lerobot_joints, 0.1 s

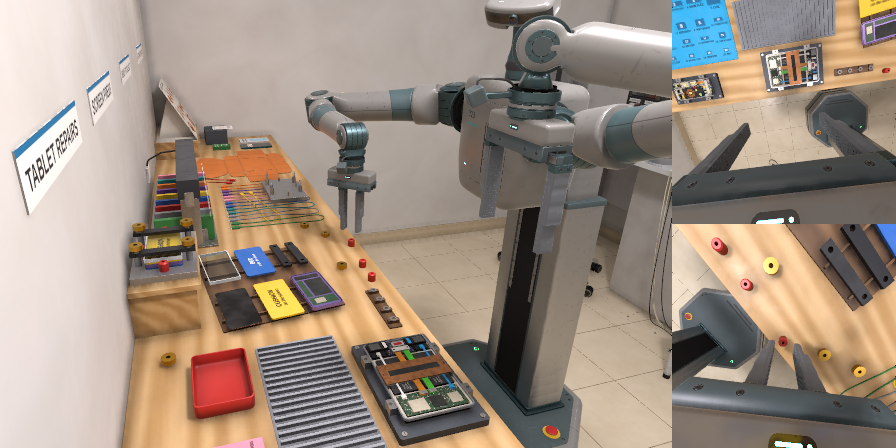R joints 83 43 -94 137 -99 88 -131, 412 -171 811, 0 0 -100, 71 -71 0, 34. L joints 8 108 14 123 -63 98 -144, 372 475 1070, 0 0 -100, 0 -100 0, 128. Torso joints 614. Base. Camera 829 1059 1361, -27 -88 -39, -96 29 1
{"right_j1.pos": 83.4, "right_j2.pos": 43.3, "right_j3.pos": -93.7, "right_j4.pos": 137.1, "right_j5.pos": -99.4, "right_j6.pos": 87.8, "right_j7.pos": -130.9, "right_grip.pos": 27, "left_j1.pos": 7.5, "left_j2.pos": 107.7, "left_j3.pos": 14.3, "left_j4.pos": 123.0, "left_j5.pos": -63.0, "left_j6.pos": 97.8, "left_j7.pos": -144.0, "left_grip.pos": 100, "t1.pos": 613.5, "forward.pos": 0.0, "left.pos": 0.0, "turn_left.pos": 0.0}

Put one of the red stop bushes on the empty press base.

{"right_j1.pos": 81.1, "right_j2.pos": 43.2, "right_j3.pos": -95.0, "right_j4.pos": 136.6, "right_j5.pos": -102.5, "right_j6.pos": 87.0, "right_j7.pos": -131.0, "right_grip.pos": 27, "left_j1.pos": 7.5, "left_j2.pos": 107.7, "left_j3.pos": 14.3, "left_j4.pos": 123.0, "left_j5.pos": -63.0, "left_j6.pos": 97.8, "left_j7.pos": -144.0, "left_grip.pos": 100, "t1.pos": 613.5, "forward.pos": 0.1, "left.pos": -0.1, "turn_left.pos": 0.0}
